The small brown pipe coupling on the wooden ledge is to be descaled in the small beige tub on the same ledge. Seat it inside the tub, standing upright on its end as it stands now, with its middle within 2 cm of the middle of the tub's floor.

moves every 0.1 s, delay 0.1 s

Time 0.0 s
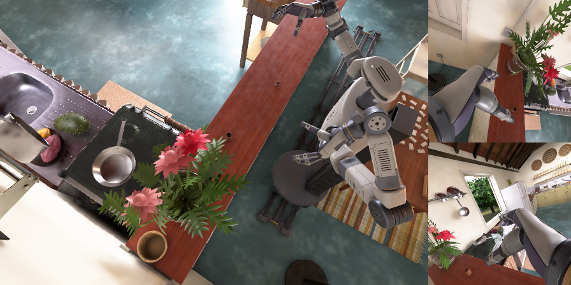C566 R577698474441533426420460546096t515488623i521606624m504606625r487607622l472604602e668755533 L574696335425551543524461589096t515512623i521394624m504394625r487393622l472396602e647714283

hold
Lm500502500
Li498500500m500519499r500511501l500502501
Li496500500m500544485r500542494l502524507
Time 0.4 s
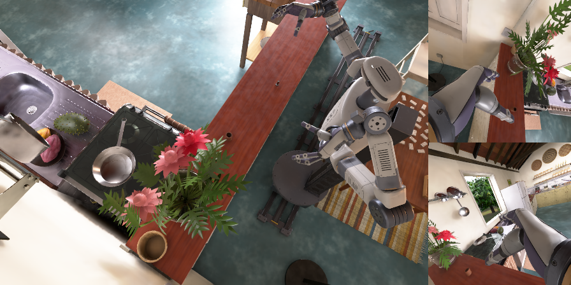C566 R577698474441533426420460546096t515488623i521606624m504606625r487607622l472604602e668755533 L574696335425551543524461589096t515512623i521394624m504399625r487396622l472396603e647714283

Li495500500m502555462r502563467l506554496
Lm502541456r503551448l507561468
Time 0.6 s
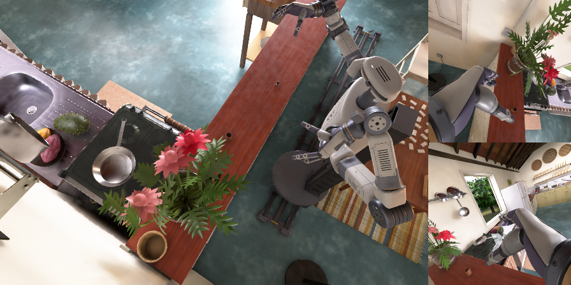C566 R577698474441533426420461546096t515488623i521606624m504606625r487607622l472604602e668755533 L574696335425551543524461589081t515512623i517394624m504439609r488437614l474423609e647714283

Li498500500m502518469l504538454
Ll502511463
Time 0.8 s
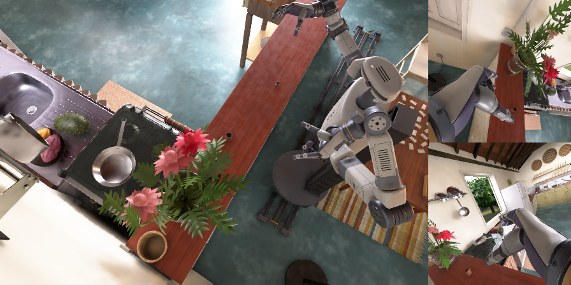C566 R577698474441533426420460546096t515488623i521606624m504606625r487607622l472604602e668755533 L574696335425551543524461589071t515512623i516396624m506456582r490460575l478462577e647714283

Lm500501494l500500484
Lm500500495r500500495l501500494
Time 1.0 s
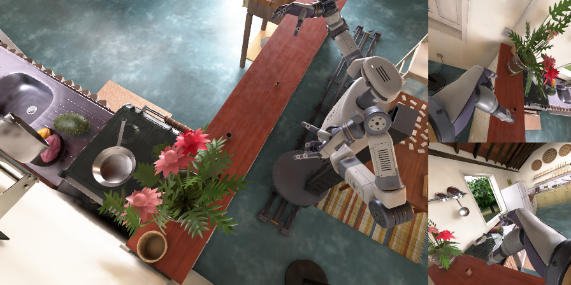C566 R577698474441533426420460546096t515488623i521606624m504606625r487607622l472604602e668755533 L574696335425551543524461589072t515512623i516395624m506456578r490460571l479461562e647714283

hold
L497503503503501500500r500499497
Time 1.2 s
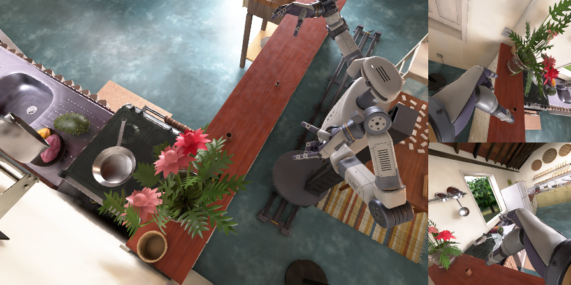C566 R577698474441533426420460546096t515488623i521606624m504606625r487607622l472604602e668755533 L574696335425551543524461589072t515512623i516394624m506456575r490460567l479461560e647714283

L493507507507501499500e498502498
L489512511513502497500e498503498
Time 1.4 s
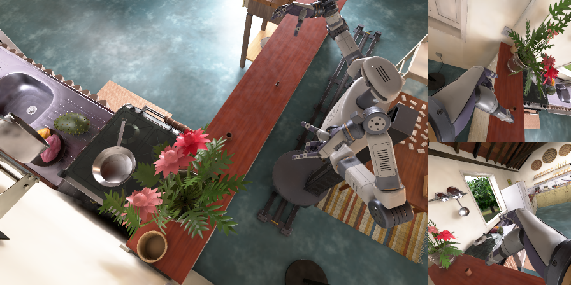C566 R577698474441533426420460546096t515488623i521606624m504606625r487607622l472604602e668755533 L573697337426550545525457587072t515512623i516394624m506456574r490460567l479461559e646715282

L485517516519502495500e497505497
L483521521525502494500e495508495
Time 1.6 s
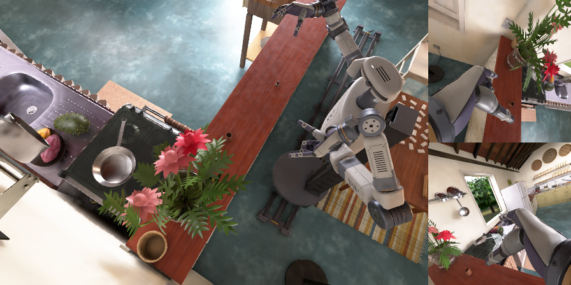C566 R577698474441533426420461546096t515488623i521606624m504606625r487607622l472604602e668755533 L570700340428546552524446581072t515512623i516394624m506456574r490460567l479461559e645715282

L482524526530502492500e493509494
L482526531536501489500e492510493
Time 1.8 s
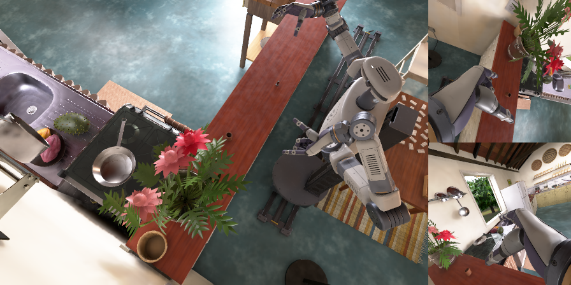C566 R577698474441533426420461546096t515488623i521606624m504606625r487607622l472604602e667755533 L567705345431538561522430568072t515512623i516394624m506456574r490460567l479461559e644717281

L482527534542499484500e491512492
L484527536547496479500e489513492
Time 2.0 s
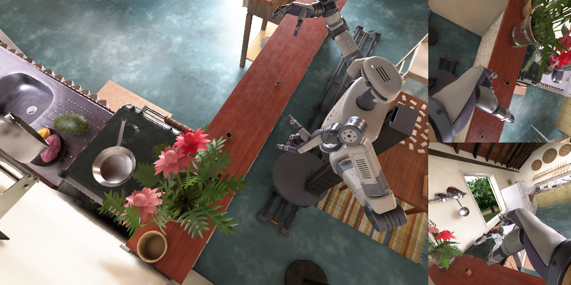C566 R577698474441533426420460546096t515488623i521606624m504606625r487607622l472604602e668755533 L563709352433527570514413547072t515512623i516394624m506456574r490460567l479461559e643719279

L486524536551493474500e489515491
L487521535553490470500e488516491
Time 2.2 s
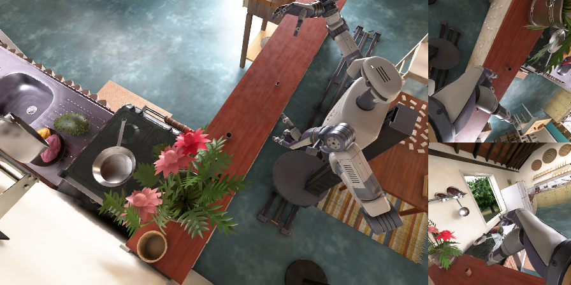C566 R576698474441533426420461546096t515488623i521606624m504606625r487607622l472604602e668755533 L560714360433513574497401514072t515512623i515394624m506456574r490460567l479461559e640722278

L487518533555488464500e487517491
L485516529557485458500e486517492
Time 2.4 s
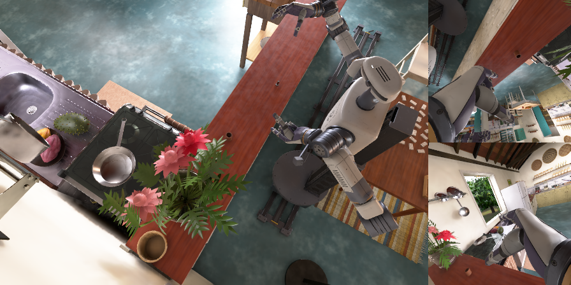C566 R577698474441533426420460546096t515488623i521606624m504606625r487607622l472604602e668755533 L557717366429501570475406476072t515512623i515394624m506456574r490460567l479461559e638725276

L483515523556484453500
L480516518555482449500
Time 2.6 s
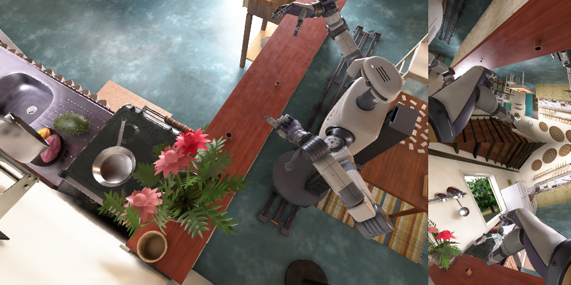C566 R577698474441533426420461546096t515488623i521606624m504606625r487607622l472604602e668755533 L554720371421499562454434440072t515512623i515394624m506456574r490460567l479461559e635728275

L477517512552482447500
L475520506549481446500e486517495
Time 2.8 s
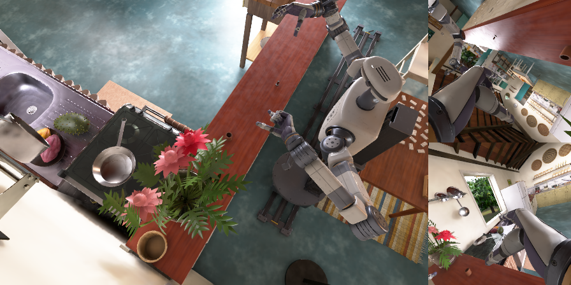C566 R576698474441533426420461546096t515488623i521606624m504606625r487607622l472604602e668755533 L549724373415508552447480418072t515512623i515394624m506456574r490460567l479461559e633730274

L475525502546481446500e486518495
L476530499542481448500e488517496
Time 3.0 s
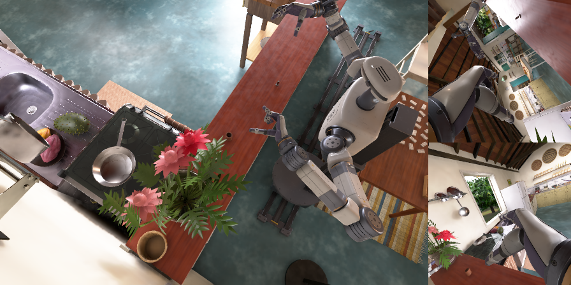C566 R577698474441533426420461546096t515488623i521606624m504606625r487607622l472604602e668755533 L544729374415524547459526412072t515512623i515394624m506456574r490460567l479461559e630734272

L477534497538482450500
L480536496534483454500
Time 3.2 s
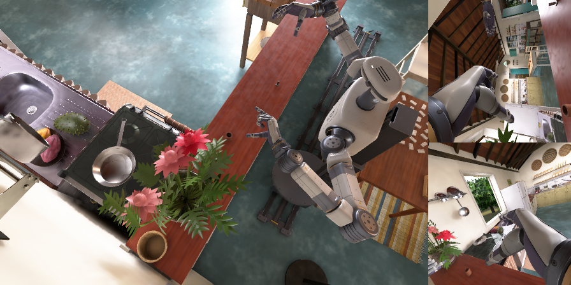C566 R576698474441533426420461546096t515488623i521606624m504606625r487607622l472604602e668755533 L539736373421541545485559420072t515512623i515394624m506456574r490460567l479461559e628737272

L483537495529483458500
L487536495524485463500
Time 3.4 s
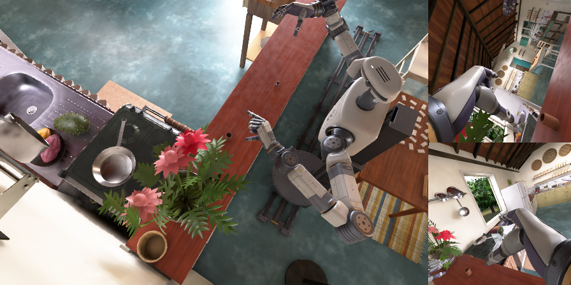C566 R576698474441533426420461546096t515488623i521606624m504606625r487607622l472604602e667755533 L536744372430554547513575435072t515512623i515394624m506456574r490460567l479461559e626739271

L491533496519487469500
L494527497515489476500
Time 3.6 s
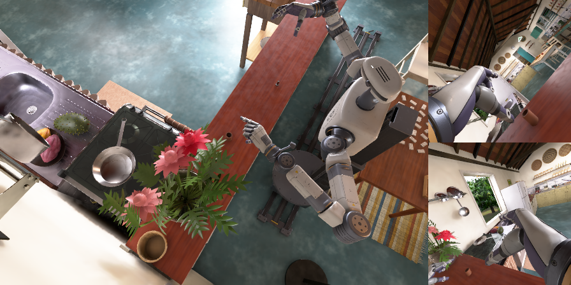C566 R576698474441533426420461546096t515488623i521606624m504606625r487607622l472604602e667755533 L534751371439562549536578448072t515512623i515394624m506456574r490460567l479461559e624741271

L496521497510491482500
L498513498506495489500
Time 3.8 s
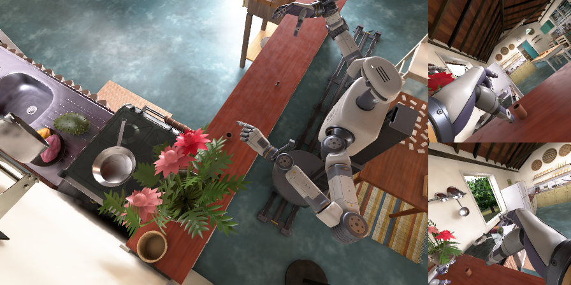C566 R576698474441533426420461546096t515488623i521606624m504606625r487607622l472604602e667755533 L534756371444565551550576458072t515512623i515394624m506456574r490460567l479461559e623742271

hold
hold
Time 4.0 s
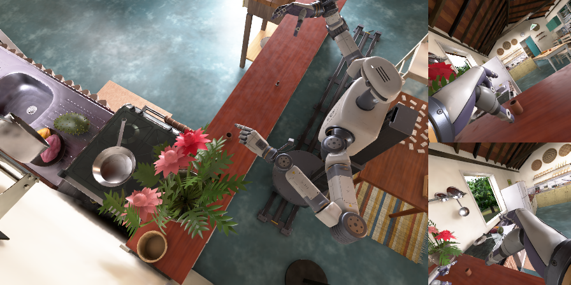C566 R576698474441533426420461546096t515488623i521606624m504606625r487607622l472604602e667755533 L534758371446567551554574460072t515512623i515394624m506456574r490460567l479461559e623743271

L500500500500500500500
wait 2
L498500501498497499500t500491502i500509502
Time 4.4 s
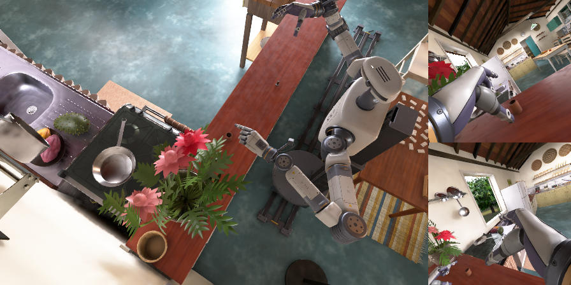C566 R577698474441533426420461546096t515488623i521606624m504606625r487607622l472604602e667755533 L534758371446567552554574460072t515512623i515394624m506456574r490460567l479461559e623743271

L496501502496495497500t500488501i500511501e493482505
L495502503495494495500t500488501i500513501e491474508
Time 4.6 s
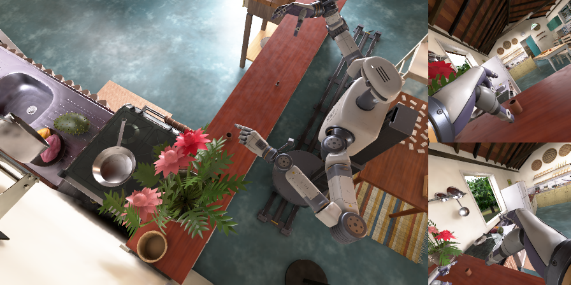C566 R576698474441533426420460546096t515488623i521606624m504606625r487607622l472604602e667755533 L533758371445568549555573460065t515508624i515400625m506456574r490460567l479461559e622740272

L493503504494493494500t500489500i500512500
L492503504493491493500t500489500i500513500
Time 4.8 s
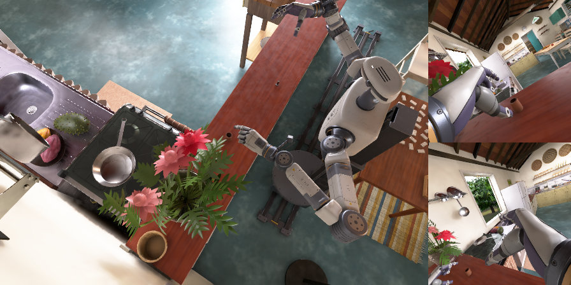C566 R577698474441533426420460546096t515488623i521606624m504606625r487607622l472604602e668755533 L532758371446572545560570460053t515500625i516408625m506456574r490460567l479461559e620734273

L490504505492489492500t500489500i500512500
L489504505491488491500t500489500i500512500
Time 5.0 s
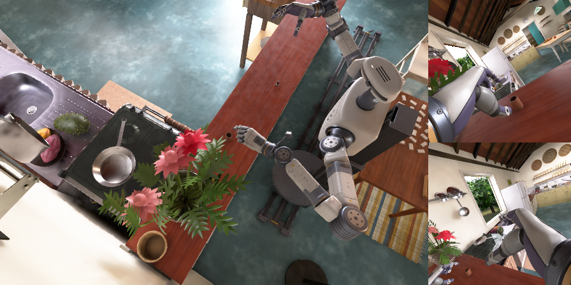C566 R577698474441533426420461546096t515488623i521606624m504606625r487607622l472604602e668755533 L530759372447576537566564461041t515493625i516416625m506456574r490460567l479461559e616729276

L489504506491489491500t500490500i500512500
L489504506491489491500t500491500i500512500
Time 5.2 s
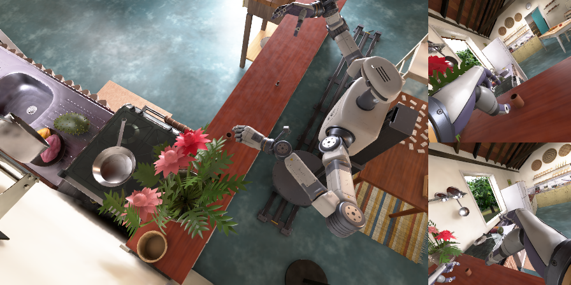C566 R577698474441533426420461546096t515488623i521606624m504606625r487607622l472604602e668755533 L528760372450582528573557463032t515486625i516424626m506456574r490460567l479461559e610724279

L489504506491489491500t500491500i500512500
L489504505491488491500t500490500i500510500
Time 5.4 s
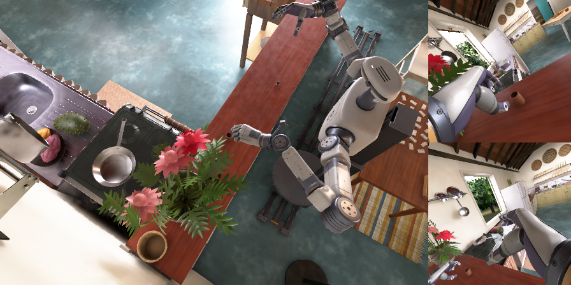C566 R576698474441533426420461546096t515488623i521606624m504606625r487607622l472604602e668755533 L526761373453586519579550465022t515481625i516431626m506456574r490460567l479461559e604721282

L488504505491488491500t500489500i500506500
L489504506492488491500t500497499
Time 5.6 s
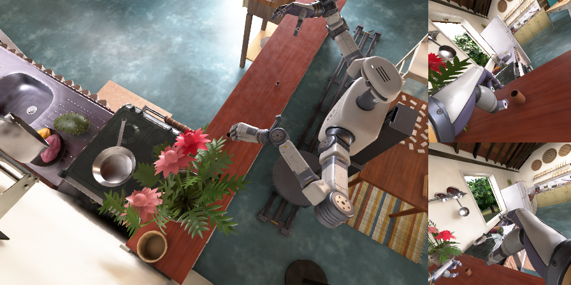C566 R576698474441533426420461546096t515488623i521606624m504606625r487607622l472604602e668755533 L524762373458590510585543469013t515475625i516437626m506456574r490460567l479461559e599716288

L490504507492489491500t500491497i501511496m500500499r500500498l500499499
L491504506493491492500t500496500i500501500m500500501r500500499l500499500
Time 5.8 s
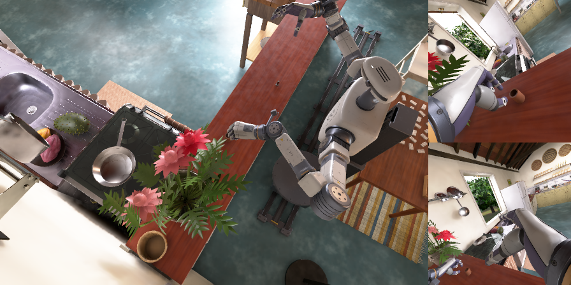C566 R576698474441533426420461546096t515488623i521606624m504606625r487607622l472604602e668755533 L522763374463593502590536474009t515472624i516439626m506456574r490460567l479461559e596709294

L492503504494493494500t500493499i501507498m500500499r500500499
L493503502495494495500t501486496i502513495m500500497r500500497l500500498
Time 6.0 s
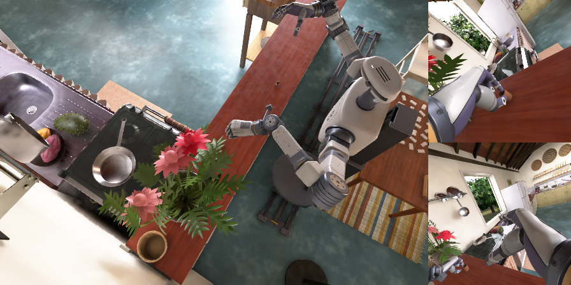C566 R577698474441533426420461546096t515488623i521606624m504606625r487607622l472604602e668755533 L520764375469595495593530478002t515467624i516443624m506456574r490460566l479461559e594704300

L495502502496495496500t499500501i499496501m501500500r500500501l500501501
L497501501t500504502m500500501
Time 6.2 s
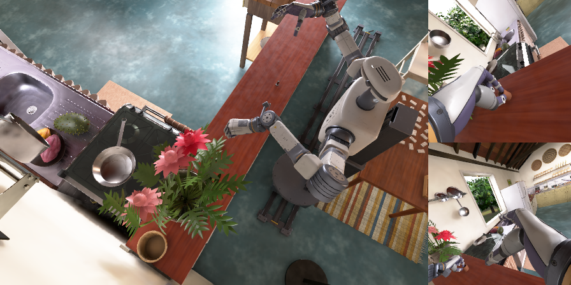C566 R577698474441533426420460546096t515488623i521606624m504606625r487607622l472604602e668755533 L519765375472596490595526481000t516461622i517450622m506456572r490460564l479460558e592701304

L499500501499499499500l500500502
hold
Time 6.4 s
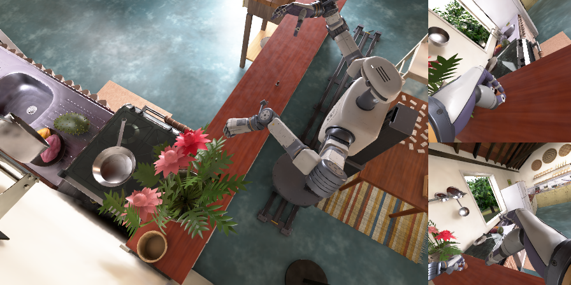C566 R576698474441533426420461546096t515488623i521606624m504606625r487607622l472604602e668755533 L519765376474596489595524482002t515465624i516441625m506456574r490460566l479461560e592700305

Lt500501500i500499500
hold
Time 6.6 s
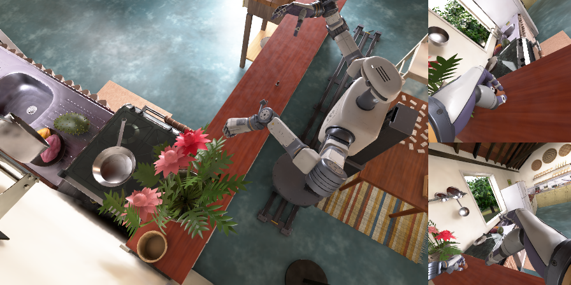C566 R577698474441533426420460546096t515488623i521606624m504606625r487607622l472604602e668755533 L519765376474596489595524482004t515467624i516440625m506456574r490460566l479461560e592700305

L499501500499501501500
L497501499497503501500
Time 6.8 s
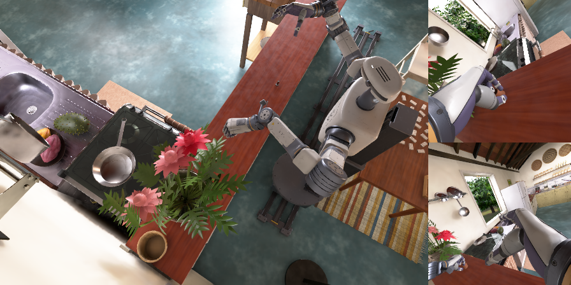C566 R576698474441533426420461546096t515488623i521606624m504606625r487607622l472604602e668755533 L519765376473596488595524482004t515467624i516440625m506456574r490460566l479461560e592700305

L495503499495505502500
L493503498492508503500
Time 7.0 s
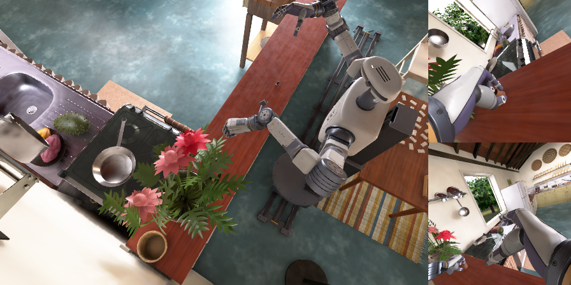C566 R577698474441533426420461546096t515488623i521606624m504606625r487607622l472604602e668755533 L518765375472595486594525478004t515467624i516440625m506456574r490460566l479461560e592700306

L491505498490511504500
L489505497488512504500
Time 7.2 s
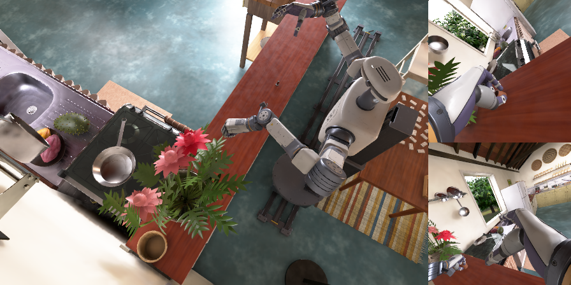C566 R577698474441533426420461546096t515488623i521606624m504606625r487607622l472604602e668755533 L516766375469593482592525470004t515467624i516440625m506456574r490460566l479461560e591700306

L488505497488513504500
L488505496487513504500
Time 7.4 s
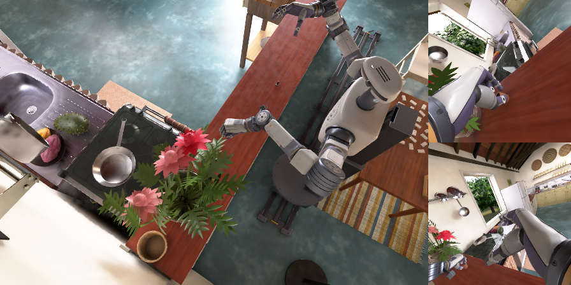C566 R576698474441533426420461546096t515488623i521606624m504606625r487607622l472604602e668755533 L513767374464591477588524460004t515467624i516440625m506456574r490460566l479461560e590701306

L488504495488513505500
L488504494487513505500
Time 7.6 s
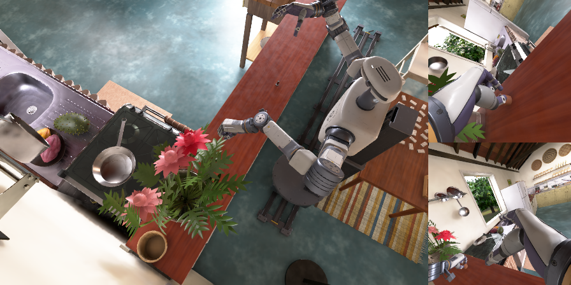C566 R576698474441533426420461546096t515488623i521606624m504606625r487607622l472604602e668755533 L511768373459587472583523450004t515467624i516440625m506456574r490460566l479461560e590701306

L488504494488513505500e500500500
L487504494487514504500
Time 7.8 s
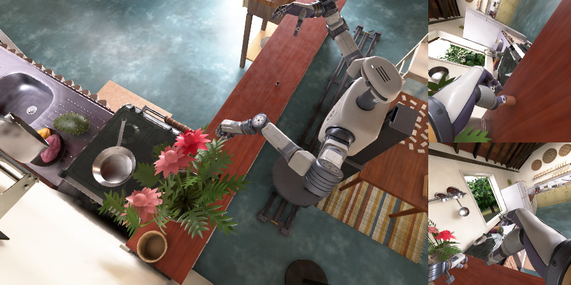C566 R577698474441533426420461546096t515488623i521606624m504606625r487607622l472604602e668755533 L508769371454583469578521441004t515467624i516440625m506456574r490460566l479461560e590701306

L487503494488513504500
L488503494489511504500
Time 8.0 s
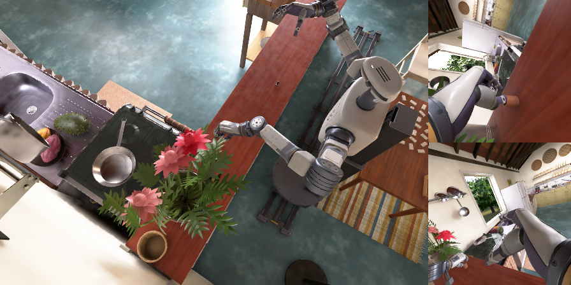C566 R577698474441533426420461546096t515488623i521606624m504606625r487607622l472604602e668755533 L505769370449579466571517432004t515467624i516440625m506456574r490460566l479461560e590701306

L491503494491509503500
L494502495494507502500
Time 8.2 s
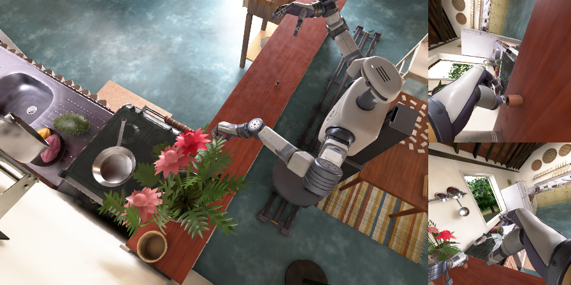C566 R576698474441533426420461546096t515488623i521606624m504606625r487607622l472604602e668755533 L503770369445576465566514426004t515467624i516440625m506456574r490460566l479461560e590701306

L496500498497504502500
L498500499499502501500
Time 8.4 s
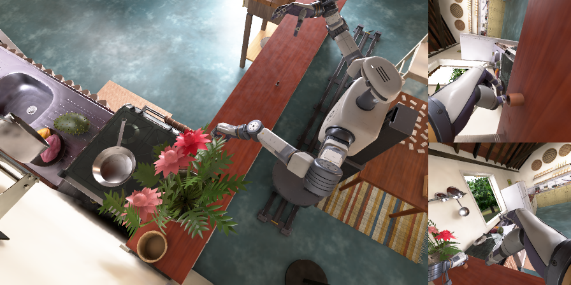C566 R576698474441533426420461546096t515488623i521606624m504606625r487607622l472604602e668755533 L502770368443574465563513424004t515467624i516440625m506456574r490460566l479461560e590702306

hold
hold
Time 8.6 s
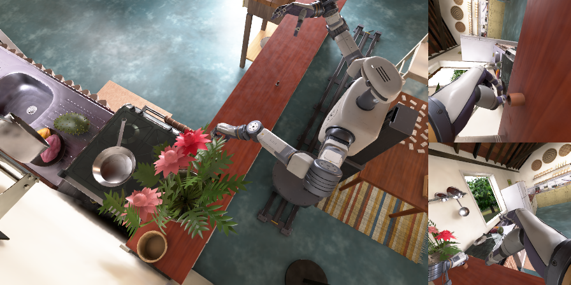C566 R577698474441533426420461546096t515488623i521606624m504606625r487607622l472604602e668755533 L502770368442574465563513423004t515467624i516440625m506456574r490460566l479461560e590702306

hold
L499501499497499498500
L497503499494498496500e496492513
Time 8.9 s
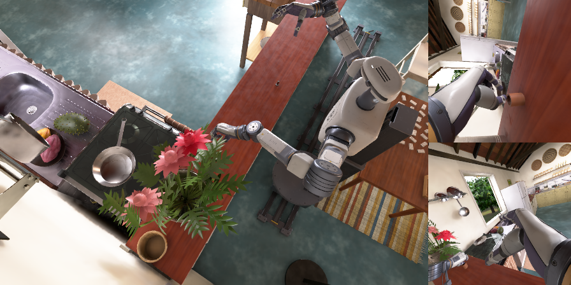C566 R576698474441533426420461546096t515488623i521606624m504606625r487607622l472604602e668755533 L502770368442574465563513423004t515467624i516440625m506456574r490460566l479461560e590701307

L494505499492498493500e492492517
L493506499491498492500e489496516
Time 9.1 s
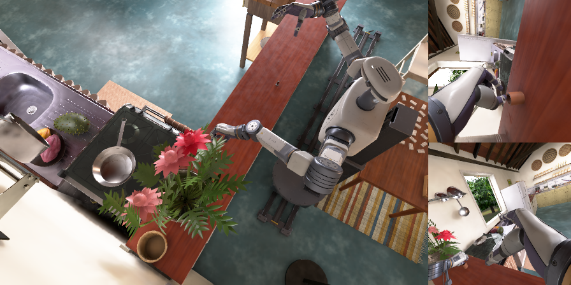C566 R577698474441533426420460546096t515488623i521606624m504606625r487607622l472604602e668755533 L501770368445574460564507424004t515467624i516440625m506456574r490460566l479461560e588699310

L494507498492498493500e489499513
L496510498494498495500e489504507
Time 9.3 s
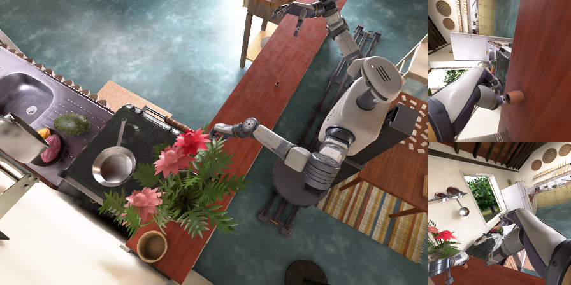C566 R577698474441533426420461546096t515488623i521606624m504606625r487607622l472604602e668755533 L500772367450574455566498425004t515467624i516440625m506456574r490460566l479461560e586699313

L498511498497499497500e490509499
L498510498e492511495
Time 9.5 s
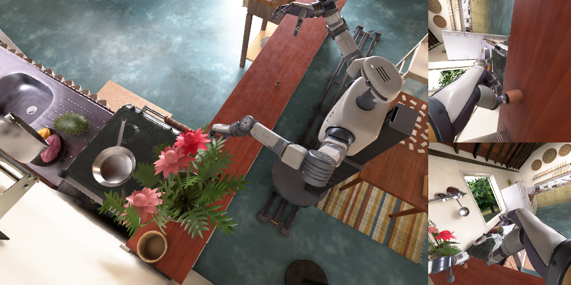C566 R576698474441533426420461546096t515488623i521606624m504606625r487607622l472604602e668755533 L500774367453574452566493426004t515467624i516440625m506456574r490460566l479461560e584700313

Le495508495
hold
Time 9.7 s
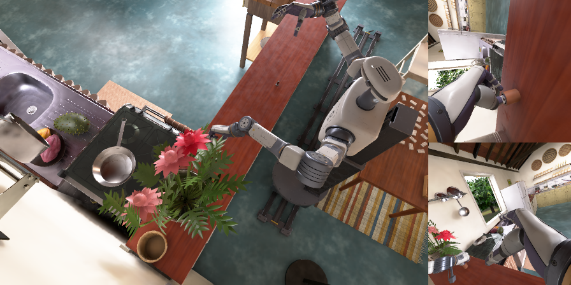C566 R577698474441533426420461546096t515488623i521606624m504606625r487607622l472604602e668755533 L499776366454574451566493426004t515467624i516440625m506456574r490460566l479461560e583702312

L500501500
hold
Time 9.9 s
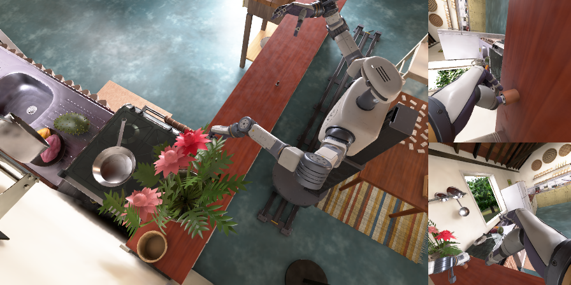C566 R577698474441533426420460546096t515488623i521606624m504606625r487607622l472604602e668755533 L499776366454574451566493426004t515467624i516440625m506456574r490460566l479461560e583702312

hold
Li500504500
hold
